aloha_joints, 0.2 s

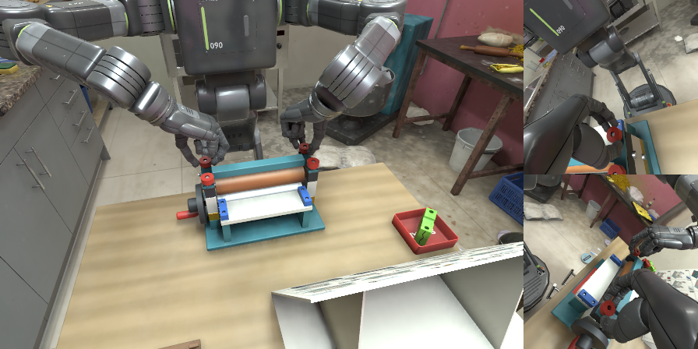R joints 99 42 -102 89 128 -63 -61, 461 -126 1060, 0 0 -100, -14 99 0, 21, tips 14 31 124, 24 67 125, 5 67 124, -9 40 60, -21 40 54. L joints 93 18 -95 60 127 -105 -116, 465 97 1058, 0 0 -100, 95 30 0, 21, tips 17 -30 123, 24 -67 125, 6 -67 125, -10 -42 58, -22 -41 53. Torso joints 371. Base. Camera 966 -113 1429, -75 17 -64, 23 97 -1
[1.623, 0.310, -1.664, 1.048, 2.218, -1.840, -2.033, 0.22, 0.017, -0.030, 0.123, 0.024, -0.067, 0.125, 0.006, -0.067, 0.125, -0.010, -0.042, 0.058, -0.022, -0.041, 0.053, 1.722, 0.738, -1.775, 1.562, 2.234, -1.100, -1.071, 0.22, 0.014, 0.031, 0.124, 0.024, 0.067, 0.125, 0.005, 0.067, 0.124, -0.009, 0.040, 0.060, -0.021, 0.040, 0.054, 0.371, 0.000, 0.000, 0.000]

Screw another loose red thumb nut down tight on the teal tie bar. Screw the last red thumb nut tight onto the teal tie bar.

[1.624, 0.456, -1.650, 1.208, 2.274, -1.589, -1.660, 0.22, 0.017, -0.031, 0.123, 0.023, -0.066, 0.125, 0.006, -0.067, 0.125, -0.010, -0.042, 0.058, -0.021, -0.041, 0.053, 1.673, 0.604, -1.718, 1.356, 2.312, -1.415, -1.490, 0.23, 0.014, 0.030, 0.124, 0.024, 0.065, 0.125, 0.005, 0.067, 0.124, -0.009, 0.040, 0.060, -0.021, 0.039, 0.054, 0.370, 0.000, 0.000, 0.000]
